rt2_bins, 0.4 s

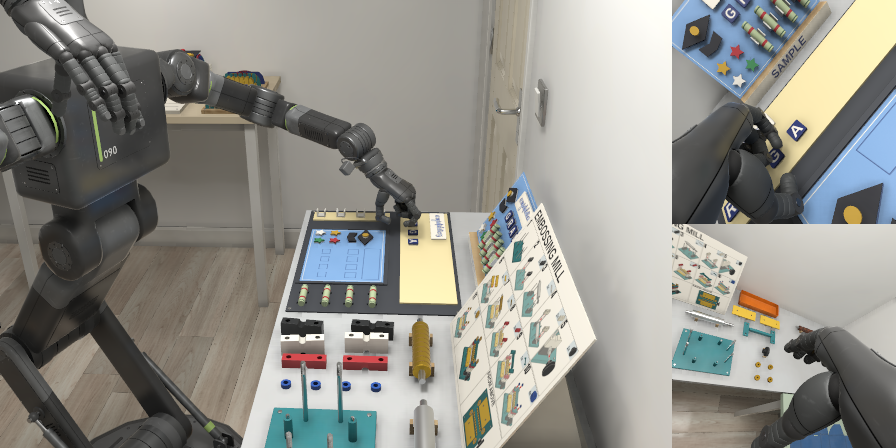R 425 -407 549, -1 0 -100, 100 0 -1, 96, tips 15 -12 123, 21 106 124, 4 106 125, -13 107 122, -28 104 102. L 468 439 28, 3 0 -100, -100 -4 -3, 18, tips 17 -24 106, 17 -70 108, 6 -44 74, -10 -40 66, -21 -39 59. Base. Camera 1080 -1048 818, -42 80 -44, 89 45 -2

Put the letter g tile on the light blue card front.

0 128 128 128 128 128 128 0 128 128 128 128 128 128 128 128 128 128 128 128 128 128 128 146 145 121 128 126 182 207 128 128 128 128 128 128 128 128 128 128 128 128 128 128 128 128 128 128
